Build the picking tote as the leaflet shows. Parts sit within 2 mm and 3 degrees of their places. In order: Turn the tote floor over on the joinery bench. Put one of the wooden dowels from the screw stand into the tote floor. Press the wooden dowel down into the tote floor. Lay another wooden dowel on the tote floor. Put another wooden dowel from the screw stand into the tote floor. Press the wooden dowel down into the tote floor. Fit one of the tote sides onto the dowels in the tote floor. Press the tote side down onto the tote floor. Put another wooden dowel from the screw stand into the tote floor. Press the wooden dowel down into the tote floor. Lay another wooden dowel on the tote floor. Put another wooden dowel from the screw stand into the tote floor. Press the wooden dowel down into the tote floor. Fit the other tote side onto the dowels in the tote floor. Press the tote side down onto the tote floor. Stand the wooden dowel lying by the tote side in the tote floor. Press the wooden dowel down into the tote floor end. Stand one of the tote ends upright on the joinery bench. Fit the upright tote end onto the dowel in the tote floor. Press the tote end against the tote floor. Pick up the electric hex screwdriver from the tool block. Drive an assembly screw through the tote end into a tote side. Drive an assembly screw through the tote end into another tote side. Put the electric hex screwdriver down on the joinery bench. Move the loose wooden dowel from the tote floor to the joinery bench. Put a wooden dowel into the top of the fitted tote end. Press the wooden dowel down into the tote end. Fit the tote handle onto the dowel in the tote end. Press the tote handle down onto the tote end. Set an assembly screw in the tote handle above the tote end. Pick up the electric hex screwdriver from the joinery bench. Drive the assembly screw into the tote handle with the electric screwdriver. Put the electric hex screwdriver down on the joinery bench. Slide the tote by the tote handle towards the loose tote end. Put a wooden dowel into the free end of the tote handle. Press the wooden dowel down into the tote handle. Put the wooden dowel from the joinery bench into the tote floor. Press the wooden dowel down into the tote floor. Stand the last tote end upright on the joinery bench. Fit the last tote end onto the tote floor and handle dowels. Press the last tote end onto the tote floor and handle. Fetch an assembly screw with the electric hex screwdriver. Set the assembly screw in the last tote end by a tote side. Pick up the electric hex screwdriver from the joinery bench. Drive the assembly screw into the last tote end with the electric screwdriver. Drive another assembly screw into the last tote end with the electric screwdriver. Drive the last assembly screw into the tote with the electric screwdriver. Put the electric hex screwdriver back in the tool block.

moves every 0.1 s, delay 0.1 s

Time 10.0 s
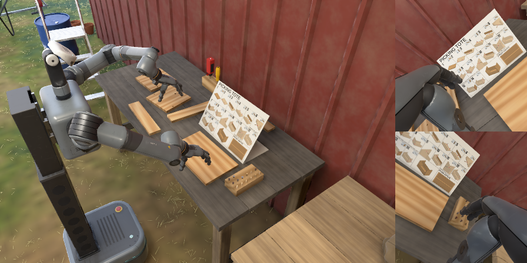C541 R494761492499600500586500550096t517487622i529606624m506607625r482607621e414663439 L464736588500600500414500449096t517513622i529394623m506393625r482393621e381703640

hold
R500498500 L500498500
R500494500e500494500 L500494500e500494500
R500488500e501487500 L500488500e500488500
R499482500e501482500 L499483500e500482500
R499478500e499479500 L499478500e500479500
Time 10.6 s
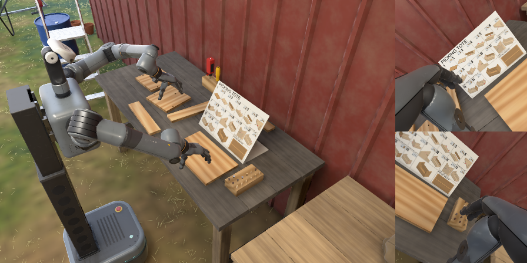C541 R494757492499600500586501550096t517487622i529606624m506607625r482607621e413660439 L464732588500600500414500449096t517513622i529394623m506393625r482393621e382700639

R500474500e497477501 L499474500e500477500
R500475500e497478500 L500475500e500477499
R500478500e499480500 L500478500e500479500
R500481500e501481500 L500481500e500481500
R500481500e501480500 L500481500e500480500
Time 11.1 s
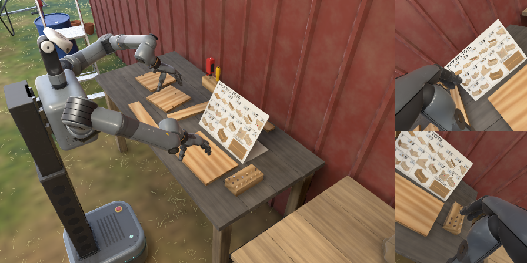C541 R494743492499600500586500550096t517487622i529606624m506607625r482607621e412646439 L463718588500600500414500449096t517513622i529394623m506393625r482393621e382686639

R500480500e500480500 L500480500e500479500
R499481500e500481500 L500480500e500480500
R499480500e500481500 L500480500e500481500
R500479500e500480500 L500479500e500481500
R500480500e500480500 L500480500e500480500
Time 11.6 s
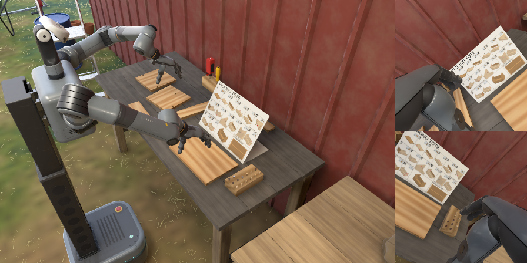C541 R494733492499600500586500550096t517487622i529606624m506607625r482607621e412637439 L464708588500600500414500449096t517513622i529394623m506393625r482393621e382677639

R500481500e501480500 L500481500e500480500
R500480500e501480500 L500480500e500480500
R500480500e501480500 L499480500e500480500
R500480500e500480500 L499480500e500480500
R500480500e500480500 L500480500e500480500
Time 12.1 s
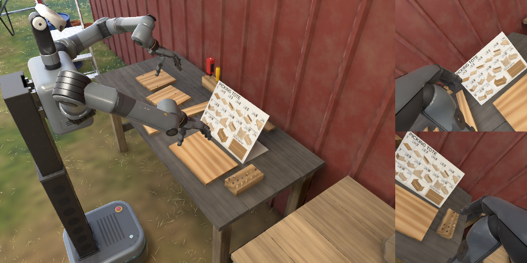C541 R494722492499600500586501550096t517487622i529606624m506607625r482607621e413626439 L463697588500600500414500449096t517513622i529394623m506393625r482393621e382666639

R500483500e502481500 L500483500e500481500
R500488500e504484499 L500488500e500485501
R500494500e503491500 L500494500e500492501
L500499500
hold
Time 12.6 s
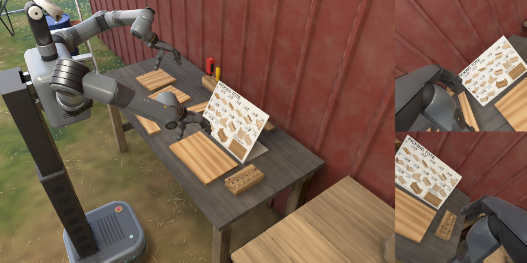C541 R494716492499600500586501550096t517487622i529606623m506607625r482607621e414617439 L463690588500600500414500449096t517513622i529394623m506393625r482393621e382657640

hold
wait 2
B500500498
B500500492
B500500482
B500500473
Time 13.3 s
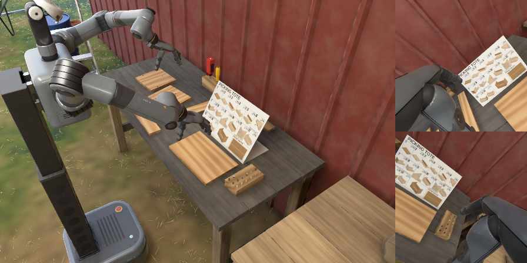C541 R494716492499600500587500550096t517487622i529606623m506607625r482607621e413617439 L464690587500600500413500450096t517513622i529394623m506393625r482393621e382658639

R500500498 B500500465
L500499497 B500500458
R499500498 B500500451
B500500445
L500500500 B500500438
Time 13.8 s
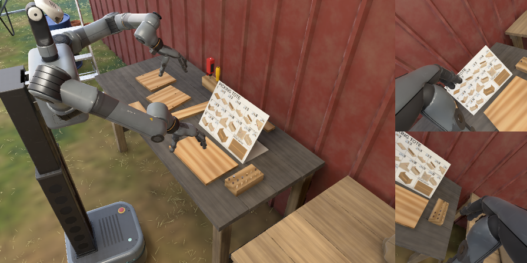C541 R488716471499600500593501537096t517487622i529606623m506607625r482607621e400617430 L472690570500600500407500463096t517513622i529394623m506393625r482393621e398658633

B500500433
R499499499 B500500428
B500500425
R499500499 L499499499 B500500422
B500500418
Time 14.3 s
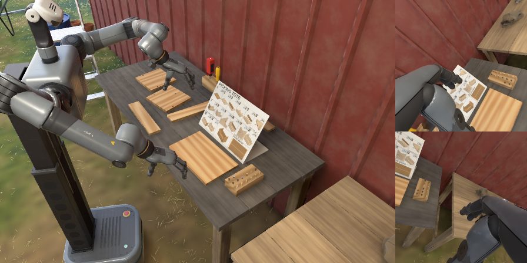C541 R470716436499600501599500512096t517487622i529606623m506607625r482607621e374618419 L480690536500600500401500487096t517513622i529394623m506393625r482393621e424658616

B500500417
B500500417
B500500418
B500500419
B500500421
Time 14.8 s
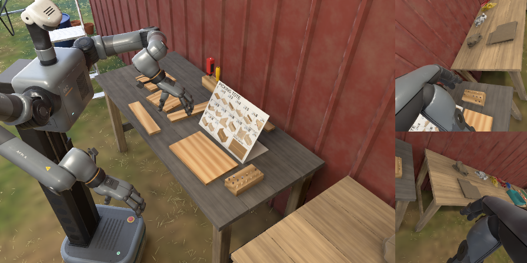C541 R437716402500600501598501481096t517487622i529606623m506607625r482607621e341618415 L477690495500600501402500518096t517513622i529394623m506393625r482393621e449658587

B500500424
B500500428
B500500433
B500500438
B500500445
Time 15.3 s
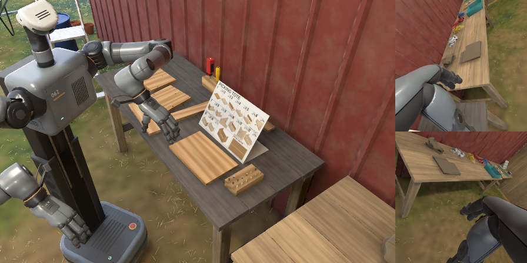C541 R400716382500600501589500455096t517487622i529606623m506607625r482607621e311618421 L464690459500600501411500545096t517513622i529394623m506393625r482393621e463658556

R501499501 B500500453
B500500460
B500500467
R501500501 L501500501 B500500475
L501500501 B500500483
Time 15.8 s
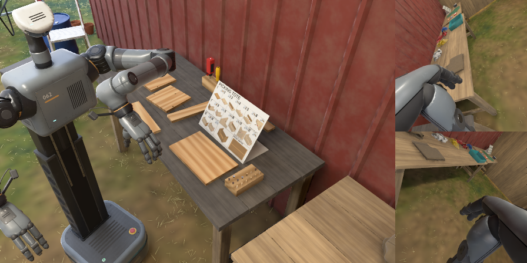C541 R374716375500600501580500440096t517487622i529606623m506607625r482607621e294618429 L451690440500600501420500560096t517513622i529394623m506393625r482393621e467657535

R502500501 L502500502 B500500491
B503500498
R501499500 L501500501 B513500501
B525500501
B536500501
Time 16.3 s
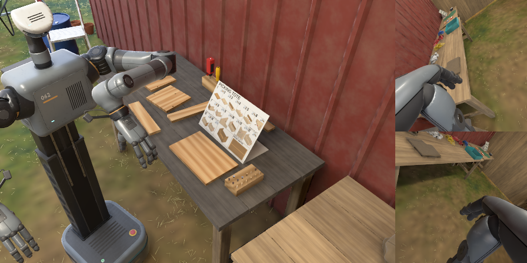C541 R371715373500600500578500437096t517487622i529606623m506607625r482607621e293617429 L449689436501600500422500563096t517513622i529394623m506393625r482393621e469658530

B546500500
B554500500
B558500500
B559500500
B558500499
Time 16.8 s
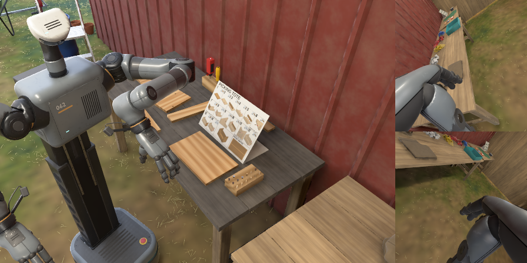C541 R392716356500600501578500437096t517487622i529606623m506607625r482607621e313617413 L470690419500600500422500562096t517513622i529394623m506393625r482393621e489658514

B555500499
B548500499
B539500500
B528500500
B516500500
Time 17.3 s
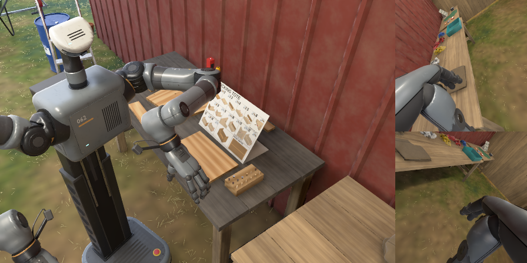C541 R414716338500600501578501437096t517487622i529606623m506607625r482607621e335617395 L493691401500600501422499563096t517513622i529394623m506393625r482393621e511658497

B505500501
B500500506
B499500514
B500500524
R504501499 L504502499 B500500533
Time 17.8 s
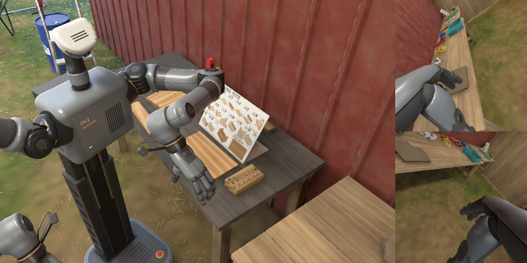C541 R418715337500600501579500438096t517487622i529606623m506607625r482607621e339617392 L495690401500600500421500561096t517513622i529394623m506393625r482393621e514658496

B500500540
R503500501 B500500547
L499499503 B500500553
B500500559
L499499502 B500500564
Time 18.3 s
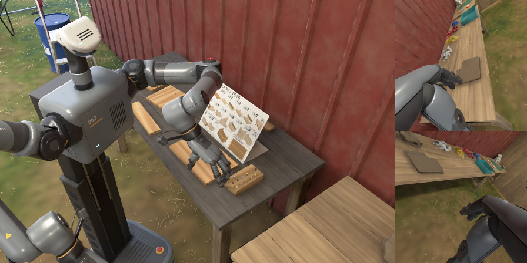C541 R443716343500600501588501452096t517487622i529606623m506607625r482607621e355617385 L509690418500600501412500548096t517513622i529394623m506393625r482393621e511658515

B500500569
B500500574
R501500501 B500500577
B500500580
L499499502 B500500582
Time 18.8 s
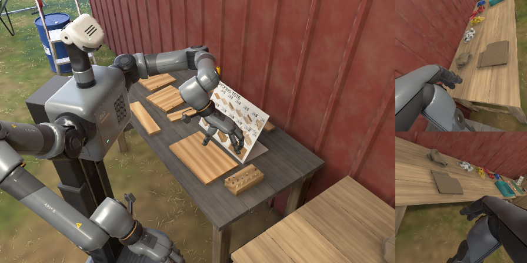C541 R479716361500600501597501476096t517487622i529606623m506607625r482607621e383617378 L522690451500600501403500523096t517513622i529394623m506393625r482393621e499658545

R499499501 B500500583
B500500583
B500500582
B500500580
L500500500 B500500577
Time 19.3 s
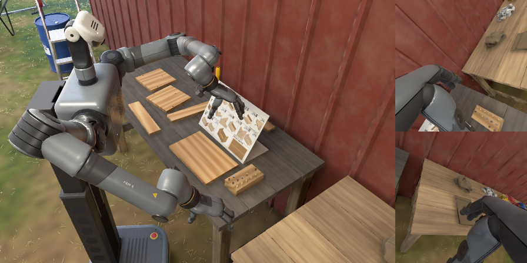C541 R513716394499600501600501507096t517487622i529606623m506607625r482607621e417617381 L527690493500600500400500492096t517513622i529394623m506393625r482393621e475658575

B500500574
B500500570
B500500565
B500500559
B500500552
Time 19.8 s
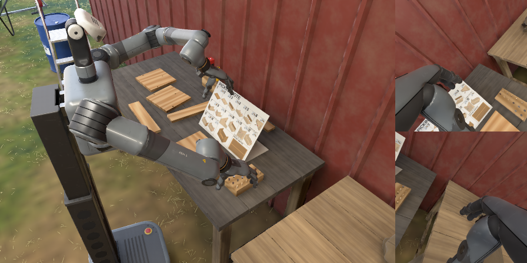C541 R533716430499600500594501534096t517487622i529606623m506607625r482607621e445617391 L520690530500600500406500465096t517513622i529394623m506393625r482393621e448658594

R500500499 B500500545
L500499498 B500500539
R499500498 B500500532
L500500499 B500500523
B500500514
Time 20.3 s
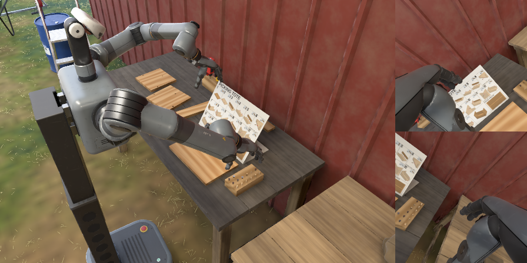C541 R541716454499600500587501549096t517487622i529606623m506607625r482607621e460617401 L511690550500600500413500450096t517513622i529394623m506393625r482393621e429658602

R500500499 L500500498 B500500506
hold
hold
L500500500
hold
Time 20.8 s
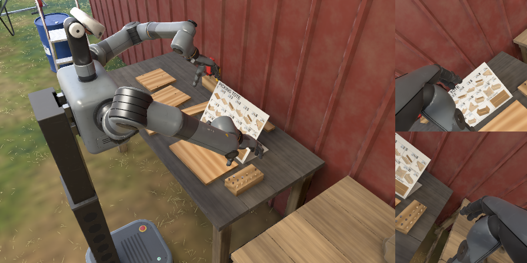C541 R541716458499600500586501552096t517487622i529606623m506607625r482607621e462617403 L509690553500600500415500448096t517513622i529394623m506393625r482393621e426658603

hold
Lt502499500i500499499
Lt527482503i501490496m500494499r500498500
Lt554453493i502481490m500481496r499489496
Lt556425474i504469478m500471490r498476488
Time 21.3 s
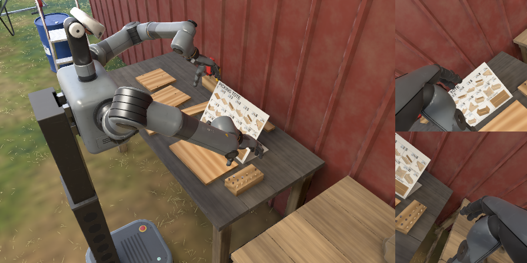C541 R541716458499600500586500552096t517487622i529606623m506607625r482607621e462617403 L509690553500600500415500448096t524509623i529392622m506392624r482392621e426658603

Lt525412456i503473478m500465481r497474484
Lt491429459m500478485r498477483
Lm500489491r499487488
Lt485485493m500496496r499493493
Lt494500504i499504504m500514510r500503502
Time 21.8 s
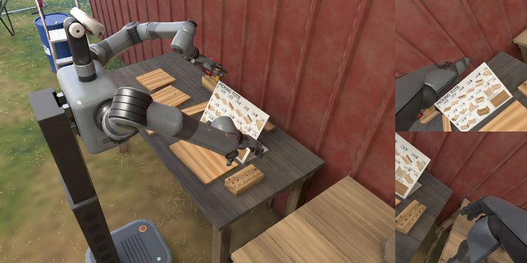C541 R541716458499600500586500552096t517487622i529606623m506607625r482607621e462617403 L509690553500600500415500448032t568403577i533358598m506352606r479359601e426658603

Lt492509513i498515514m500568518r504536520
Lt484515516i497524519m500603486r508587509
Lt475517512i497524516m500585449r508596465
Lt478512506i498514509m500538446r504562440
Lt489509502i499507504m500507470
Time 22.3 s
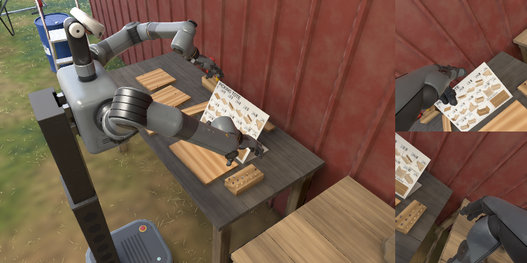C541 R541716458499600500586500552096t517487622i529606623m506607625r482607621e462617403 L509690553500600500415500448000t548412594i531380616m506454596r486445607e426658603

Lt495508499i500504502m500500491
Li500504501m500500496
Rt502501501i500501499 Lt498507498i500503501
Rt527518503i501510496m500506499r500502499 Lt499504499
Rt554547493i502519490m500519496r499511496 Lt499503499
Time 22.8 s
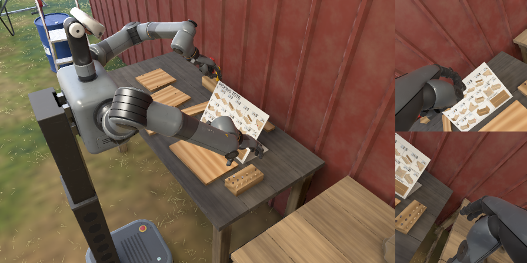C541 R541716458499600500586500552096t517488622i529606623m506607625r482607621e462617403 L509690553500600500415500448000t536420595i530389620m506459565r487463560e426658603

Rt556575474i504531478m500529490r498524488
Rt525588456i503527478m500535481r497528484
Rt491571459m500522485r498519487
Rm500511491r499510492
Rt485515492i500500499m500504496r499505495
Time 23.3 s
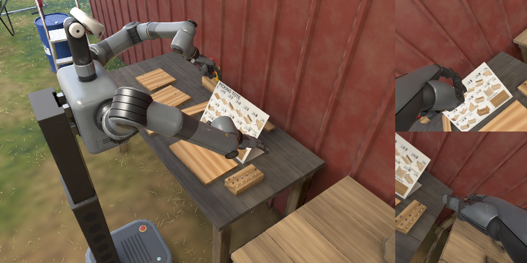C541 R541716458499600500586500552042t577585583i533641599m506646608r479636606e462617403 L509690553500600500415500448000t535422594i530390621m506459565r487463560e426658603

Rt494500504i499493507m500486510r500497502
Rt492491513i498482515m500432519r504463518
Rt485484516i497478517m500397486r508414506
Rt476482513i497477515m500414451r508406462
Rt481488507m500461444r504439442
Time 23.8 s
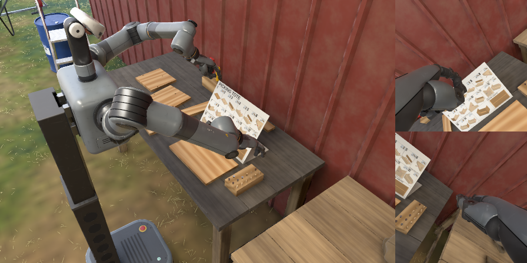C541 R541716458499600500586500552000t556592588i531626612m506579622r483596621e462617403 L509690553500600500415500448000t535423594i530390621m506459565r487463560e426658603

Rt488493502r501482457
Rt495496501i500496502m500500490
Rm500500496r500500494
Rr500501495
Rr500502496 L500500498499500500500
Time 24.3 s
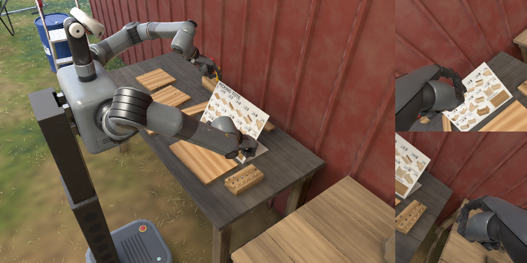C541 R541716458499600500586500552000t535578594i530610621m506540565r487536562e462617403 L509690553500600500415500448000t535423594i530390621m506459565r487463560e426658603

L499501495496499499500
L498503491492498499500e498504502
L497504487488498498500e496503503
L496504483484497498500e496505503
L495503480481495499500e495508504
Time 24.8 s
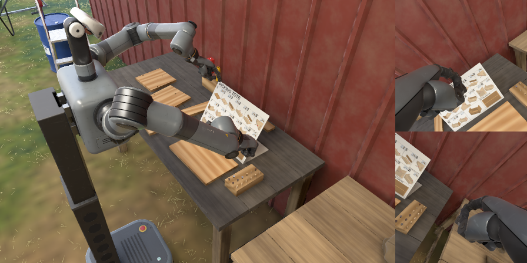C541 R541716458499600500586500552000t535577595i529610621m506540565r487538559e462617403 L509691548502599489416495446000t535423594i530390621m506459565r487463560e425659604

L494501476477494499500e492509506
L493500473473492499500e492511506
L491497471469490501500e491512507
L489493470466488503500e488513508
L488488469462487505500e487513507
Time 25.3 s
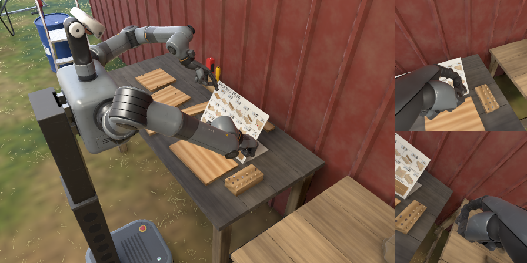C541 R541716458499600500586500552000t535577595i529610621m506540565r487538559e462617403 L506691533508584447423471443000t535423594i530390621m506459565r487463560e421664606

L488481471459485508500e485515508
L488476474456483512500e485516507
L488472478453481516500e482517508
L490467485451480519500e481516507
L492464493449480523500e479517507
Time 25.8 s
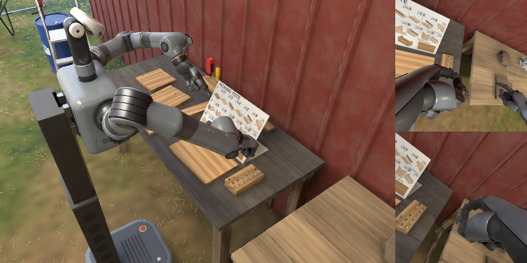C541 R541716458499600500586501552000t535577595i529610621m506540565r487538559e462617403 L500678516523525406449421467000t535423594i530390621m506459565r487463560e413672610

L494462501447480527500e480517505
L498462510445480531500e480517504
L503463519443480534500e479517504
L509466529440481536500e479516503
L514470539436482537500e480517501
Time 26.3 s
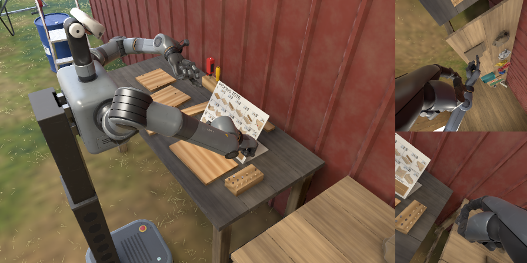C541 R541716458499600500586500552000t535577595i529610621m506540565r487538559e462618403 L499655519565460435496413549000t535423594i530390621m506459565r487463560e402680613

L519476549432482538500
L524486559429483538500
L525498566428483537500
L522510568428484536500
L518521566429485534500e487514498
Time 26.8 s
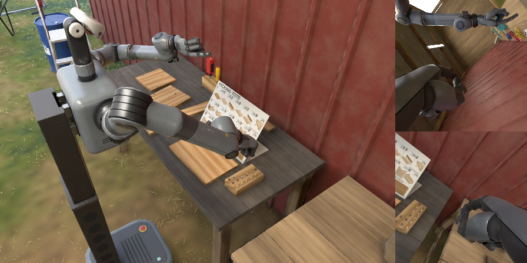C541 R541716458499600500586500552000t535577595i529610621m506540565r487538559e462617403 L511646550599488508495525597000t535423594i530390621m506459565r487463560e393688613

L513529562431485531500e488511498
L509534558432484528500e489509498
L504538551434483525500e490508498
L500541545438481524500e491505499
L496543539442480522500e491505499
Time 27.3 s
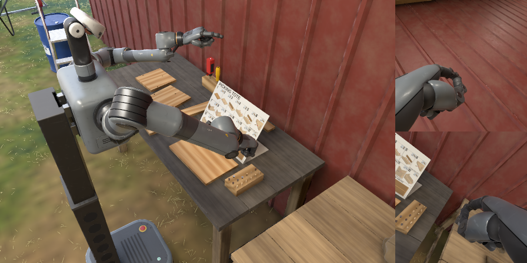C541 R541716458499600500586500552000t535577595i529610621m506540565r487538559e462617403 L517665582582557500443582500000t535423594i530390621m506459565r487463560e386693612

L491544533445479521500e490504499
L488545527448478520500e491504499
L485543521453478520500e492503499
L482542516457478520500e492502499
L480539511462478519500e493502499
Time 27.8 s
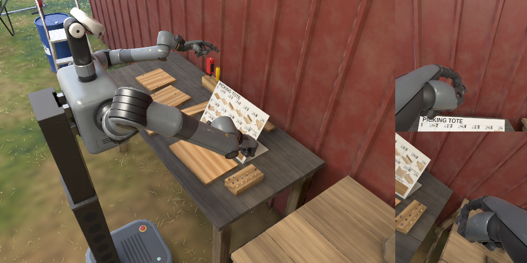C541 R541716458499600500586500552000t535577595i529610621m506540565r487538559e462617403 L511689598565565460440510420000t535423594i530390621m506459565r487463560e381695612

L479536507466479518500e493500500
L479533503471481517500e494500500
L479529501475483517500e495500500
L480525500479484516500e496500500
L481521500482486514500e497501499
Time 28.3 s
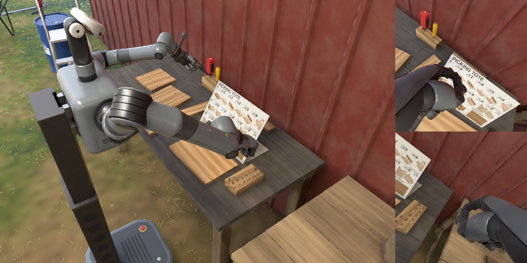C541 R541716458499600500586500552000t535577595i529610621m506540565r487538559e462617403 L499708601563555446481444420000t535423594i530390621m506459565r487463560e377696611

L483517499486489512500e497500499
L486514498489491510500e498499500
L489510498492493508500
L493507499494495506500
L496503499
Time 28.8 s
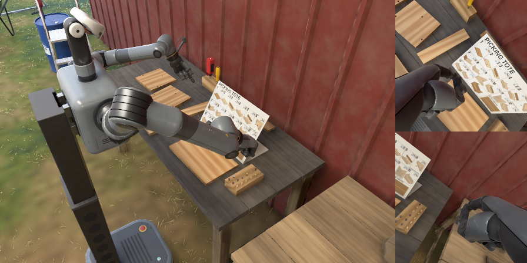C541 R541716458499600500586500552000t535577595i529610621m506540565r487538559e462617403 L491717600564554445510423436000t535423594i530390621m506459565r487463560e375696611

L499501500499499501500
L500500500500500501500
hold
hold
R495492491502503495500 L499521500
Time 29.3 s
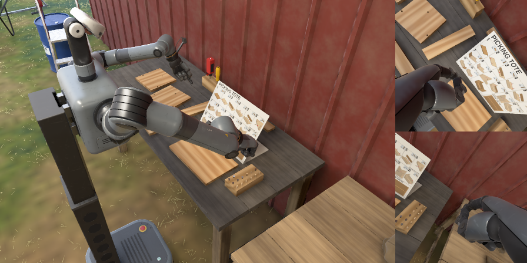C541 R541716458499600500586500552000t535577595i529610621m506540565r487538559e462617403 L490718600563555445514422439000t535423594i530390621m506459565r487463560e375696611

R491484484504506490500 L499543500
R491486487504505490500 L498551499
R494494493502503492500 L498549499
R500503499500502492500 L500551500
R504510504499501491500 L502551501
